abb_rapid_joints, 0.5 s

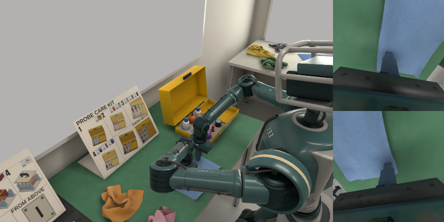R joints 87 23 -112 95 84 -67 -17, 440 -73 816, 1 -1 -100, 100 3 1, 0. L joints 85 28 -110 101 80 -68 -14, 422 88 816, 1 -1 -100, -100 0 -1, 0. Torso joints 391. Base. Camera -7 807 1753, 49 -67 -56, -81 -59 0
T_ROB_R: MoveAbsJ [86.9,22.6,-112.1,95.0,84.0,-67.3,-17.2], vmax, fine, tool0;
T_ROB_R: g_MoveTo 0.0;
T_ROB_L: MoveAbsJ [84.9,27.5,-110.1,100.8,80.4,-68.4,-14.2], vmax, fine, tool0;
T_ROB_L: g_MoveTo 0.0;
Set_torso [391.4];
Set_base [0.0,0.0,0.0];

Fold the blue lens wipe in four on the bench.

T_ROB_R: MoveAbsJ [87.7,23.6,-112.0,99.1,83.1,-68.0,-13.6], vmax, fine, tool0;
T_ROB_L: MoveAbsJ [84.8,27.5,-110.1,100.7,80.3,-68.3,-14.3], vmax, fine, tool0;
T_ROB_L: g_MoveTo 0.3;
Set_base [0.0,-0.1,0.0];
